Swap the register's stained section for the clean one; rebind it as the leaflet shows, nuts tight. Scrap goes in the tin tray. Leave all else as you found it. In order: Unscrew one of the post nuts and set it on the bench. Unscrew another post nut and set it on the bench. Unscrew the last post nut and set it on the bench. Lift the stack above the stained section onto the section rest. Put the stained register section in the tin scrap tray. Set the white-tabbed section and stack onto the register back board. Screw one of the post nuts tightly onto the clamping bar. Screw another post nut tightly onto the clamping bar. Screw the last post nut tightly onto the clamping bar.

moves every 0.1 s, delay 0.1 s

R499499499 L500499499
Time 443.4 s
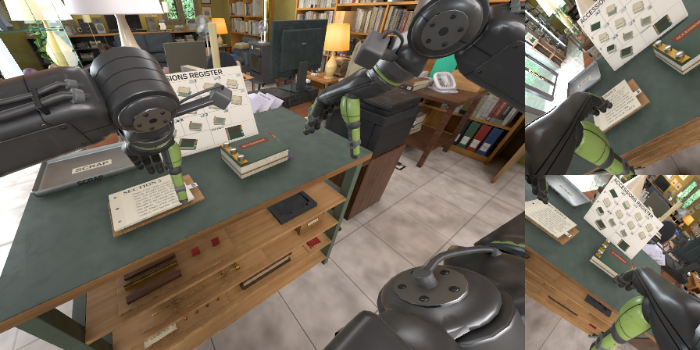C538 R529548343499600500443499582096t515488623i521606624m504606625r487607622l472604602e606532295 L451563330500600500558500418096t515512623i521394624m504394625r487393622l472396602e405525262 E465538

B501497500
B505491499
B511482498
B516473497
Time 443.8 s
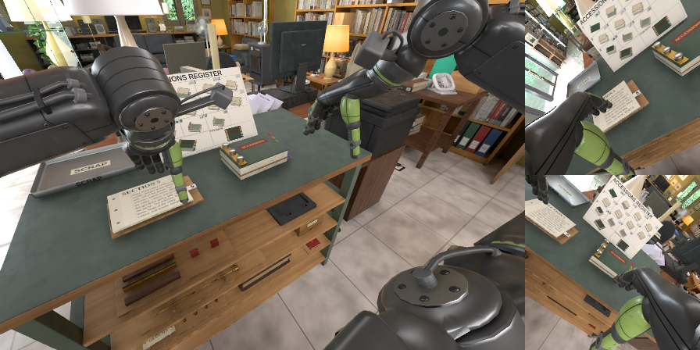C537 R530547344499600501443499582096t515488623i521606624m504606625r487607622l472604602e607533297 L452563331500600501557500418096t515512623i521394624m504394625r487393622l472396602e406525264 E465538

B520464496
B524457495
L500500501 B527451494
B529447494
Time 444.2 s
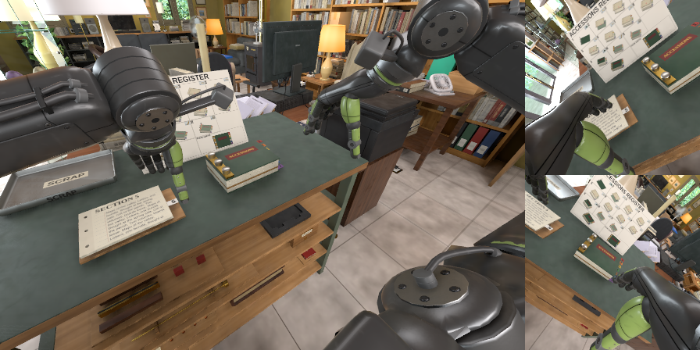C538 R529548344499600500443499582096t515488623i521606624m504606625r487607622l472604602e607532296 L452563330500600500558500418096t515512623i521394624m504394625r487393622l472396602e406525262 E465538

B531444494
B532443494
B532443493
B531444493
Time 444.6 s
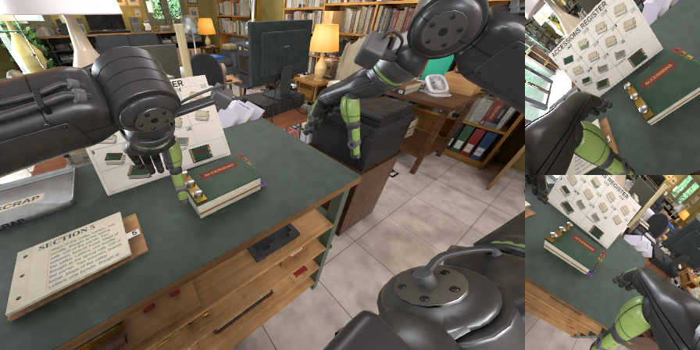C538 R529548343499600500443499582096t515488623i521606624m504606625r487607622l472604602e607532295 L451563330500600500558500418096t515512623i521394624m504394625r487393622l472396602e405525262 E465538

B529448494
B526454495
B523459496
B519466496
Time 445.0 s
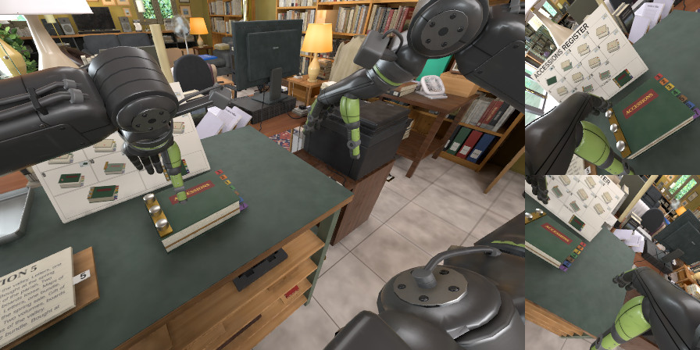C538 R529548343499600500443499582096t515488623i521606624m504606625r487607622l472604602e605532292 L451563330500600500558500418096t515512623i521394624m504394625r487393622l472396602e403525258 E465538

B515474497
B510483498
B505492499
hold
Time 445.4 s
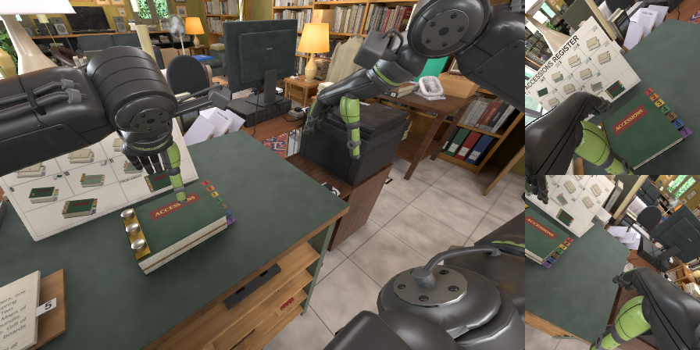C538 R529548343499600500443499582096t515488623i521606624m504606625r487607622l472604602e606532294 L451563329500600500558500418096t515512623i521394624m504394625r487393622l472396602e404525260 E465538

hold
hold
hold
hold
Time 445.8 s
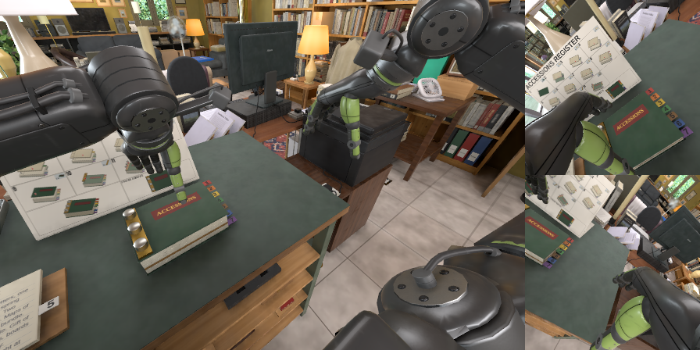C538 R529548343499600500443499582096t515488623i521606624m504606625r487607622l472604602e607532296 L451563330500600500558500418096t515512623i521394624m504394625r487393622l472396602e405525262 E465538

R500499500
hold
hold
hold
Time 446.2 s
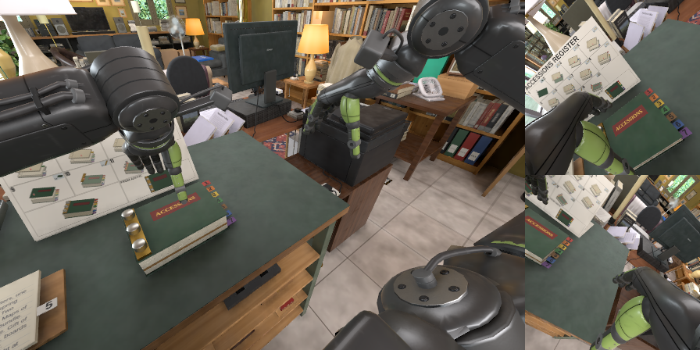C538 R529548343499600500443499582096t515488623i521606624m504606625r487607622l472604602e606532295 L451563330500600500558500418096t515512623i521394624m504394625r487393622l472396602e405525262 E465538

hold
E514504
E541511
E575519
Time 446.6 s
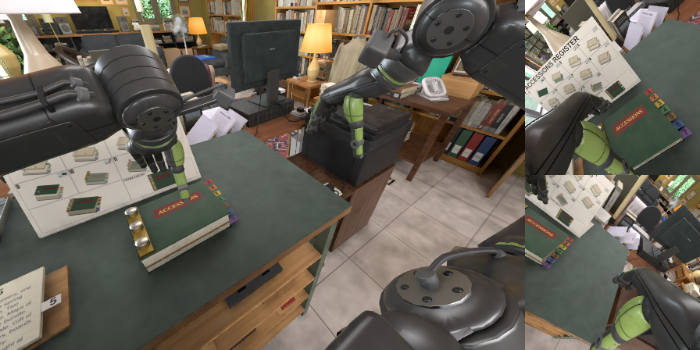C539 R536547341499600500448499585096t515488623i521606624m504606625r487607622l472604602e610532289 L457563333500600500553500415096t515512623i521394624m504394625r487393622l472396602e407525267 E468539

E603526
E618530
E614530
E594524
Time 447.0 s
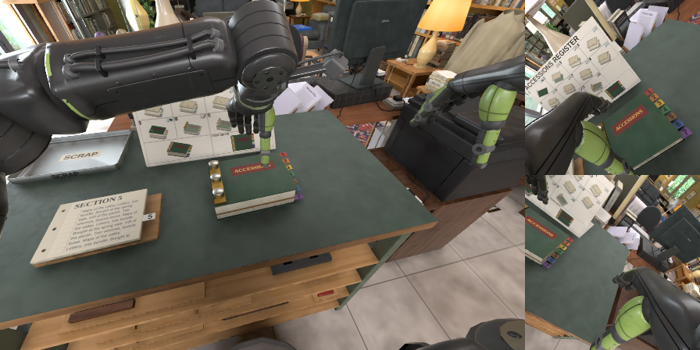C544 R577545318499600501485499599096t515488623i521606624m504606625r487607622l472604602e625530241 L501561341500600500515500401096t515512623i521394624m504394625r487393622l472396602e429523300 E491545

E560516
hold
hold
hold
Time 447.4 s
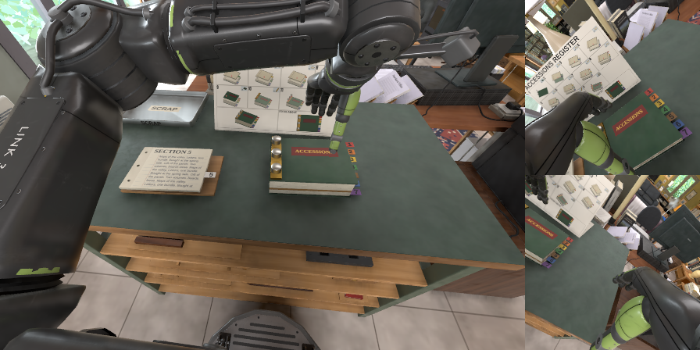C549 R597544294500600501512499599096t515488623i521606624m504606625r487607622l472604602e623528207 L530560336500600500489500401096t515512623i521394624m504394625r487393622l472396602e450521316 E507549

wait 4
Lr500501500
Li501500500m501500500r500518501l500505503
Li502500500r501548490l503533506
Li502500500m502500500r502562461l507560489
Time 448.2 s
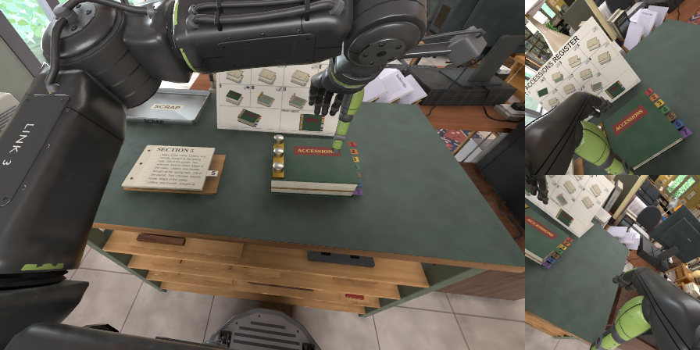C549 R597544294500600501512499599096t515488623i521606624m504606625r487607622l472604602e623528207 L531560336500600500488500401096t515512623i522395624m505394625r488416622l473407607e451521316 E507549

Lr502543450l507557460
Lr501517459l502528455
Ll500505470
Lr501500494l500498489
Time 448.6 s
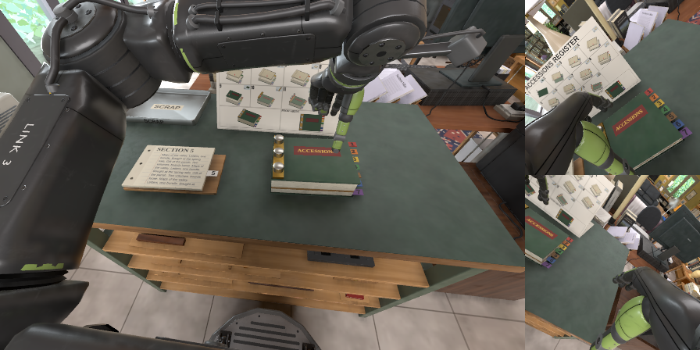C549 R597544294500600501512499599096t515488623i521606624m504606625r487607622l472604602e623528207 L531560336500600500488500401096t515512623i523394624m506394625r489460569l478461564e451521316 E507549

Lr501500498
L499499500500501500500r500500498
L498500500499502501500l501500499
L496501501497505502500
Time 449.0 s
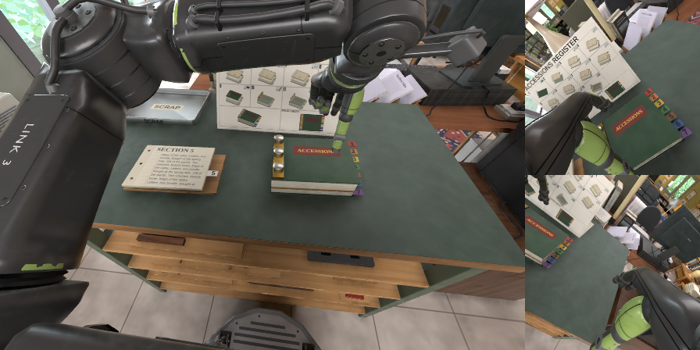C549 R597544294500600501512499599096t515488623i521606624m504606625r487607622l472604602e623528207 L530560336499600499487499401096t515512623i523394624m506394625r490460566l478461560e450522316 E507549

L495502502495508503500
L493502503494510504500
L492502504494513504500
L491502506493516504500
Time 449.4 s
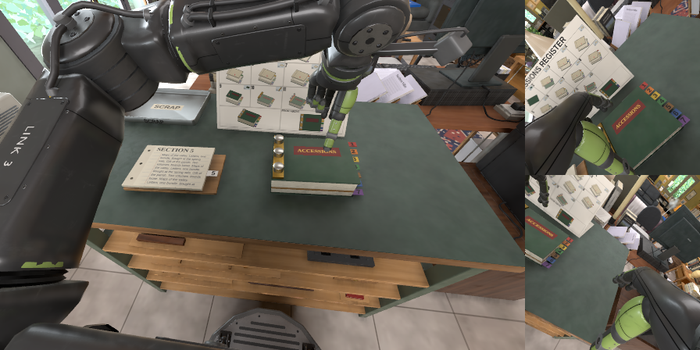C549 R597544294500600501512499599096t515488623i521606624m504606625r487607622l472604602e623528207 L528561337493599492472490404096t515512623i523394624m506394625r490460566l479461559e448524317 E507549

L490503507492519503500
L489503508492521502500
L487503509493523502500
L486503510494524500500
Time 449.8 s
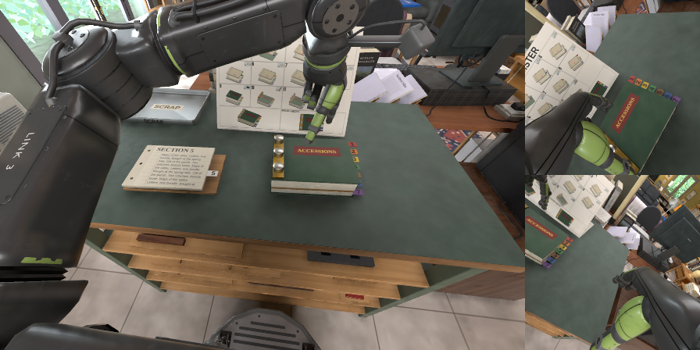C549 R597544294500600501512499599096t515488623i521606624m504606625r487607622l472604602e623528207 L523563341484597484445478420096t515512623i523394624m506394625r490460566l479461559e443529319 E507549

L486503512495525498500
L485503514496525497500
L485504514498525496500
L485503515499524494500
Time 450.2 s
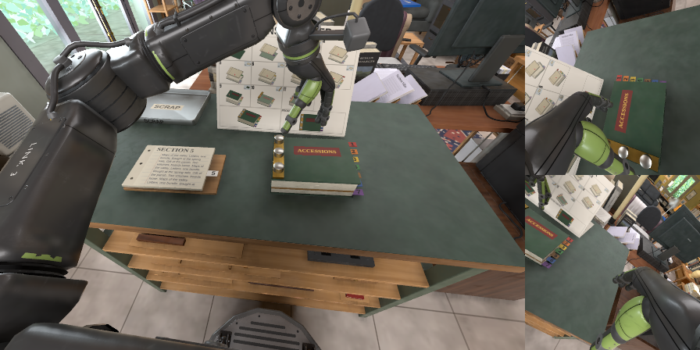C549 R598544294499600501512499599096t515488623i521606624m504606625r487607622l472604602e623528207 L517565347482597484419476447096t515512623i523394624m506394625r490460566l479461559e437536320 E507549

L485503515501523493500e487512501
L485503516502521492500e486511500
L485503515503518492500e488513500
L487503514504516492500e490512500
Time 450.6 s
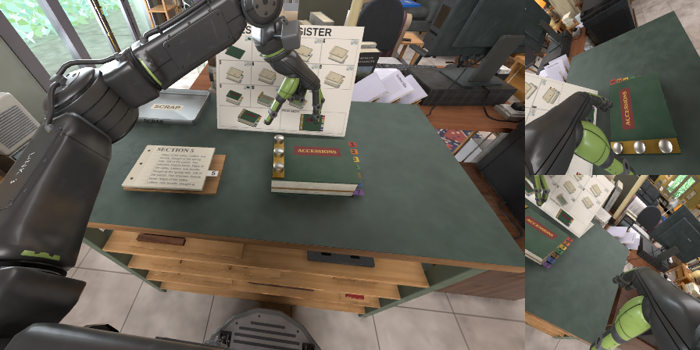C549 R598544294499600501512499599096t515488623i521606624m504606625r487607622l472604602e623528207 L512566354489599491404487475096t515512623i523394624m506394625r490460566l479461559e431542321 E507549

L488503513504514493500e490508499
L490501511504511493500
L491501509504508495500
L493501507503506496500
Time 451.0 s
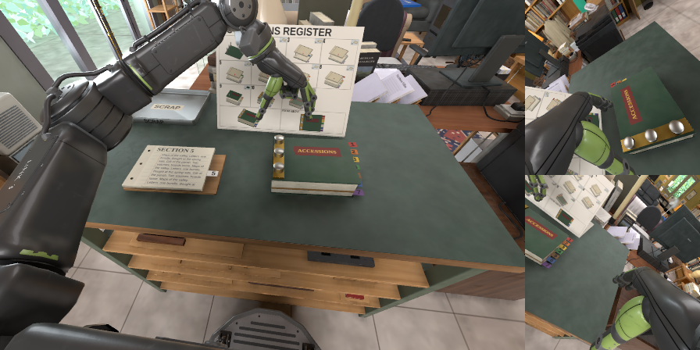C549 R598544294499600501512499599096t515488623i521606624m504606625r487607622l472604602e623528206 L508568359497600497401497490096t515512623i523394624m506394625r490460566l479461559e428545320 E507549

L496500503502504497500
L498500501
hold
hold
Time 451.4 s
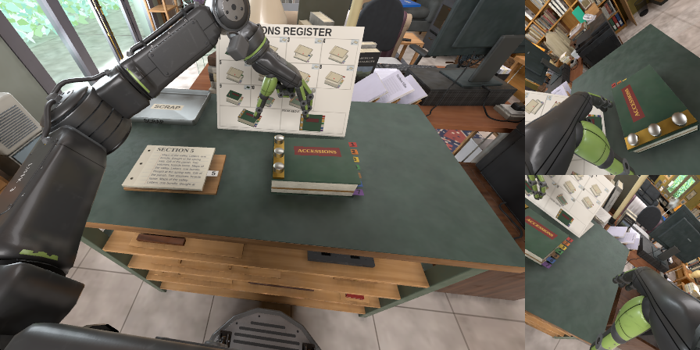C549 R598544294499600501512499599096t515488623i521606624m504606625r487607622l472604602e623528207 L507568361500600500400500495096t515512623i523394624m506394625r490460566l479461559e427547320 E507549

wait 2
L498498498
hold
L498498498
hold
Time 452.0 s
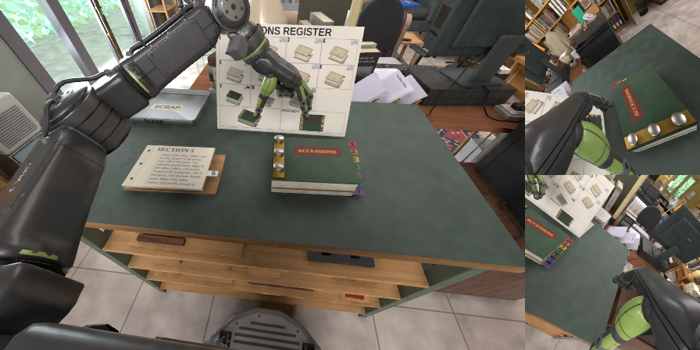C549 R598544294500600501512499599096t515488623i521606624m504606625r487607622l472604602e623528207 L507568361500600500400500495096t515512623i523394624m506394625r490460566l479461559e427547320 E507549

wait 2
Rt509505502i500504498m500501500
Rt540529500i501512494m500511498r500505499l500501499
Rt558560485i504528483m500526493r498515494l497504497
Rt547583465i505535474m500534486r497523488l493512491
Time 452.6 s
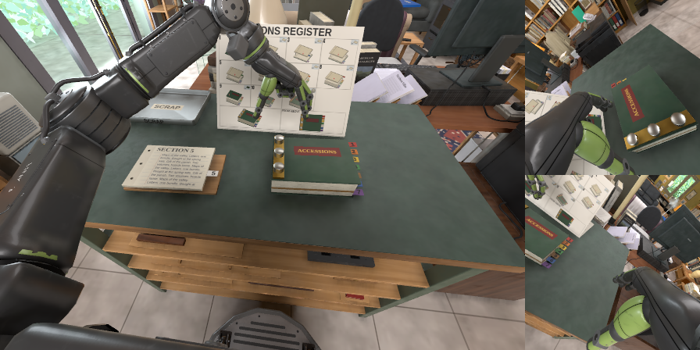C549 R598544294500600501512499599094t542504625i521611622m504613624r487610621l472604603e623528207 L507568361500600500400500495096t515512623i523394624m506394625r490460566l479461559e427547320 E507549

Rt505586453i505528476m501528485r496526484l490518485
Rt482559465i502513487m501516488r497517488l491516485
Rt484526483i501505494m500509492r498513488l494510489
Rt490507497i498497503m500502498r499507493l498502496
